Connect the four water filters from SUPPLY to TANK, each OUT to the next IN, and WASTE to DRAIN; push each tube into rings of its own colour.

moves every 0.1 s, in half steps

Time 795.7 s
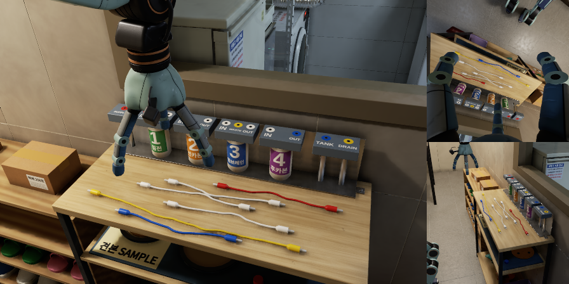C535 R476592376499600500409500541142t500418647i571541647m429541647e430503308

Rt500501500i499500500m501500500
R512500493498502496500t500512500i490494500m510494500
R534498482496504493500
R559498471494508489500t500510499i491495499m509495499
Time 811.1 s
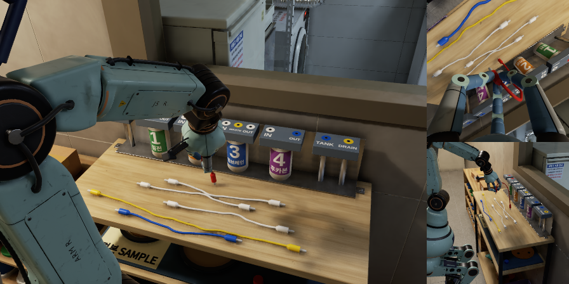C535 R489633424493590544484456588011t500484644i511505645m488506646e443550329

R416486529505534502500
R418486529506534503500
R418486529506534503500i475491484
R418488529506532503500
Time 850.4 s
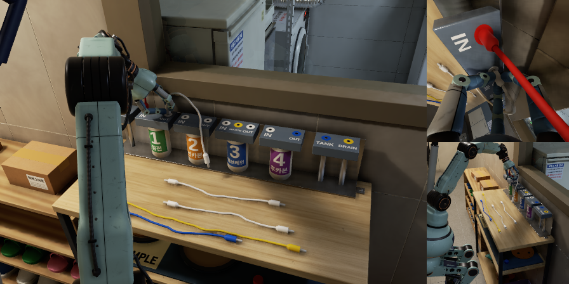C535 R458638492551583522572444542011t500487643i511509645m488507645e449571396

hold
hold
Rt500500501
Ri478493487m522490486
R500508500t500500501i492498496m509498496
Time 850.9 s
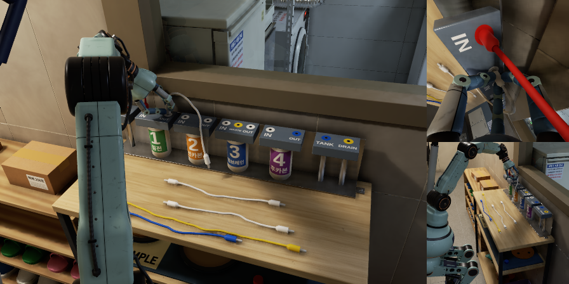C535 R458638492551583522572444542011t500487644i511509645m488507646e449571396

R500506500t500499500i501500500m500501500
R501506502497494504500t500498500i501501500m499501500
R503504501497486506500
R504498500495482512500
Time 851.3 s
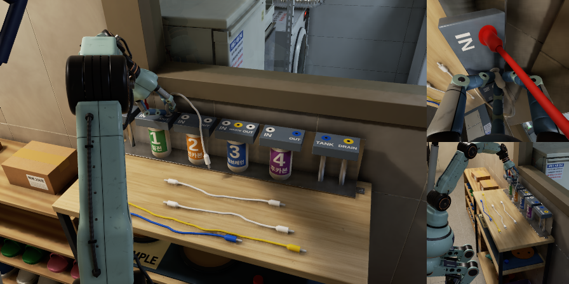C535 R458638492547585523571448548015t500486644i513510645m486508646e450570395

R504494500494478514500
R503494501492476515500m501500499
R503496501492476515500t500500499
R504496503494476514500
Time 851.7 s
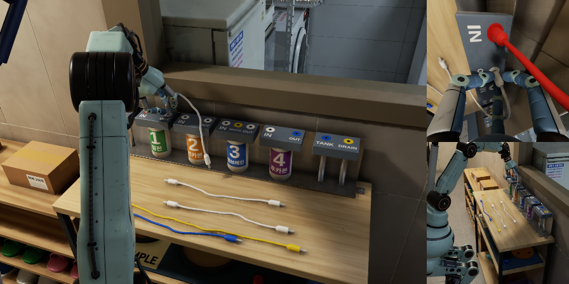C535 R459638492534590526567457561016t500485644i513510645m486508646e453568392

R504496500494476514500m502500500
R502496499495482512500
R502496499496486509500
Rt500502500
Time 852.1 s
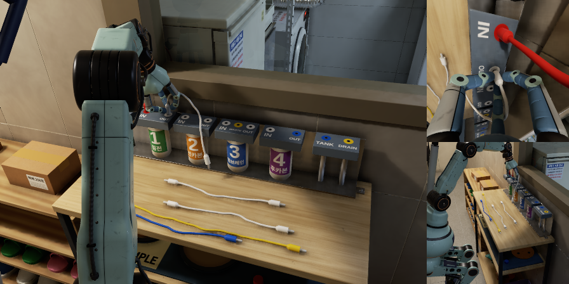C535 R459637492522594526561466572015t500485643i513510645m486508646e456567390

hold
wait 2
Rm502500499
hold
hold
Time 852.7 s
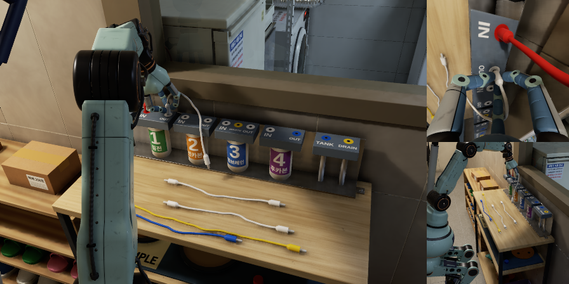C535 R459637492522594526560466572014t500486643i513510645m487508646e456567390

Rt500493504i500497502m499500501
hold
Ri499497501
Rt500513494i484490490m518490490
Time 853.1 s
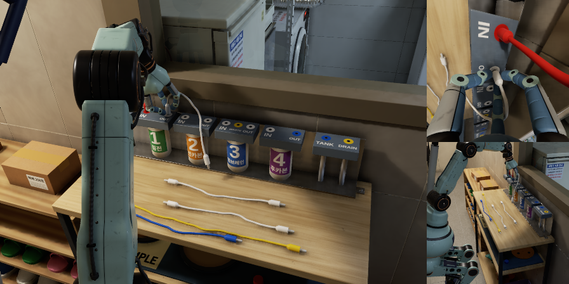C535 R459637492522594526561466572017t500480647i512507647m486508647e456567390

Rt500529483i469482473m533481473
Rt500535474i461478458m541477457
Rt500532476i462479460m540478458
Rt500531477m539478459
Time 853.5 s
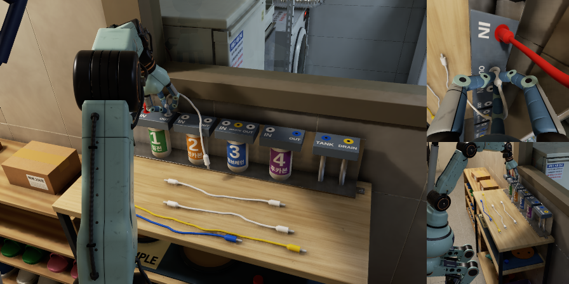C535 R459637492522594526561466572008t500487644i510505644m489506645e456567390

Ri463480461
hold
R501500502
R501502502
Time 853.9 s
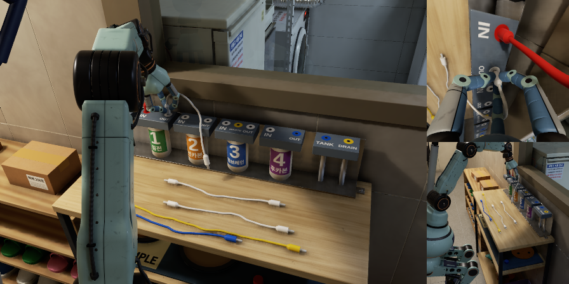C535 R459637492522594526561466572008t500487643i510505644m489506645e456567390

R500502500
hold
hold
R501510502t500530478i464480462m539478460
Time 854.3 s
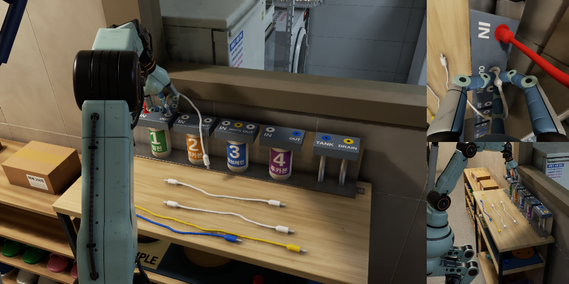C535 R459637492522594526561466572008t500487643i510505644m489506645e456567390

R501516502t500529480i464480464m538479462
R501520502i465480465m537479463
R501526502t500527481i465480466m537479464
R501530502t500527482i466480467m537478465
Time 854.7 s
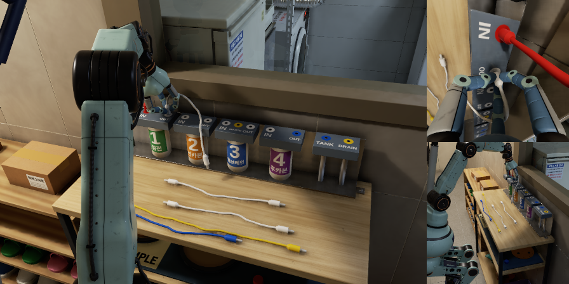C535 R459638492522594527561465572008t500488643i510506644m489507645e456567390

R502534504t500526482m536478465
R502540504t500525483
R502544504i466480468m536478466
hold
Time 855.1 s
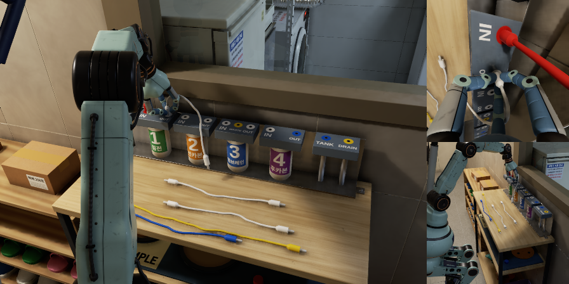C535 R459640492522594528560465571008t500490642i510507644m490508645e456567390

hold
R504532503
R504520503
R504506503
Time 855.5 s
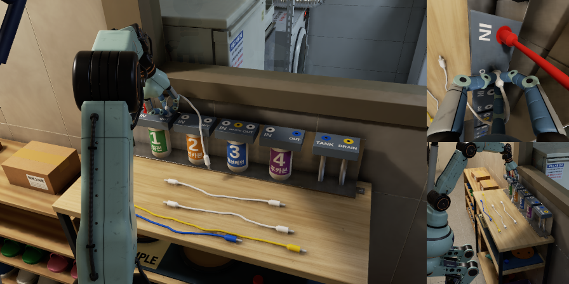C535 R459640492522594527560465572008t500489642i510507644m490508645e456567390

R503496501
R503490501
R502490499
hold
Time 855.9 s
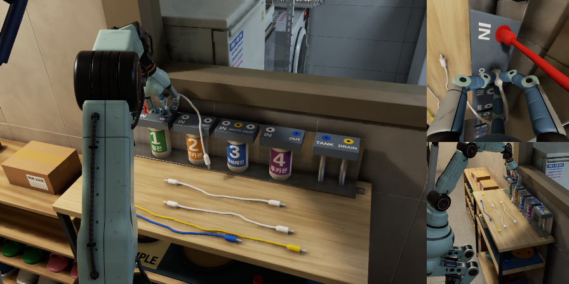C535 R459639492522594526561467572008t500488643i510505644m489506645e456567391

hold
R502496499t500526483i466481469m535480466
R500500500t500518489i474486479m527484477
Rt500502499i493497495m508496494
Rt500490503i509506502m492504501
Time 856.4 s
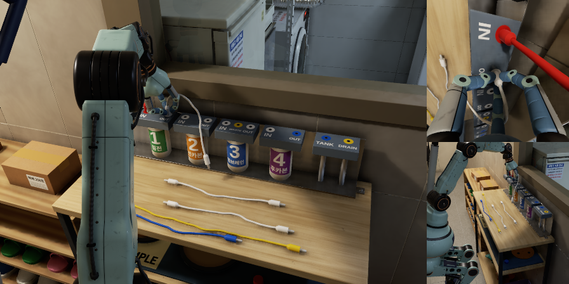C535 R459639492522594526561466572009t500487644i511505644m489506646e456567391

R502498499t500488503i511507502m490506501
R501492497t500488503i512508502m489506501
R499486494t500495501i506503501m491506501
R495478487t500500501i501501500
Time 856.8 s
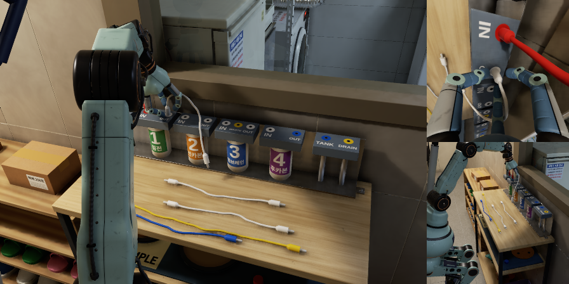C535 R459637492522594526561466572035t500474647i522513646m478512646e456566390

R489470470500498500500t500502500
R482466453
R475480432500494500500m502499500
R475502418501492497500m503498500
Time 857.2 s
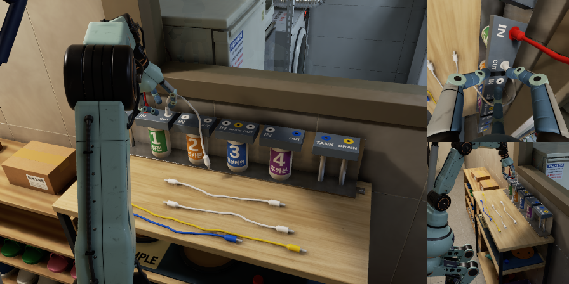C535 R455631482521594527559466573035t500476647i521513646m476514647e456560380

R491514410502488499500m503498500
R513522414502486499500
R544528429502486499500m501499500
R567532442501484497500
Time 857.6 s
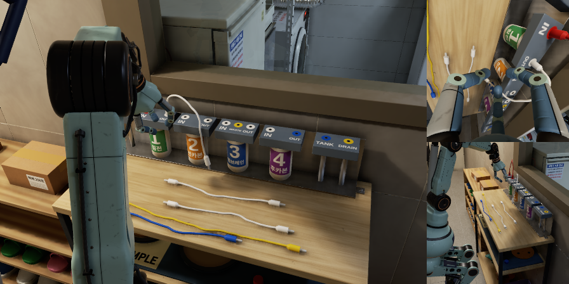C535 R456635465520593531552463577033t500476647i521513646m478513647e460553362

R579534452501484497500
R582534459502486499500
R583534461504486498500
R582534462503486496500
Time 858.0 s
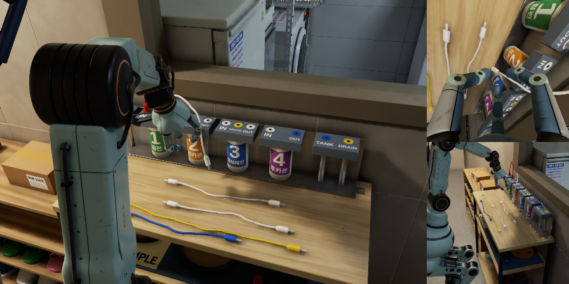C535 R476643454517592536541460582033t500476647i521513646m479512647e461551352

R577538466501486497500
R570542474502486499500
R545544490501490497500
R522542504501494497500
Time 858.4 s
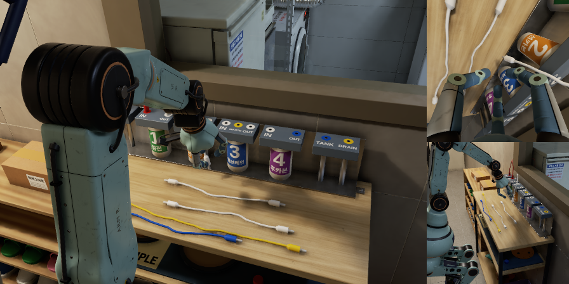C535 R490652449514591539533459585033t500476647i521513646m479512647e460551353

R507530510
R503514505
R501506502
hold
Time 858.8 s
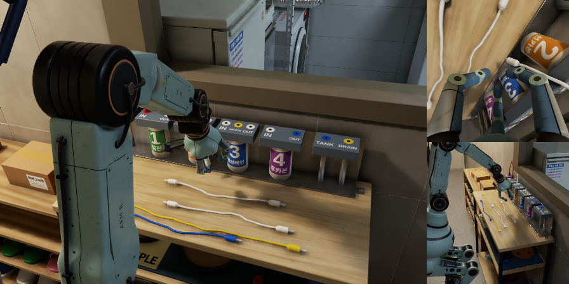C535 R491657450514591539531458585033t500476647i521513646m479512647e461551356

hold
hold
hold
R491500509493500495500
R483500520485500490500
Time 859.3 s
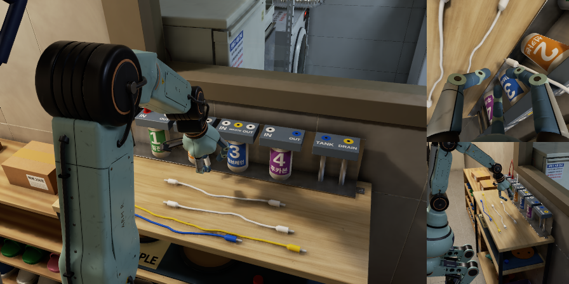C535 R490657451517592536530461587033t500476647i521513646m479512647e461552357

R476502531480500483500
R471502535475500479500
R476508540474500477500
R483516541476502481500
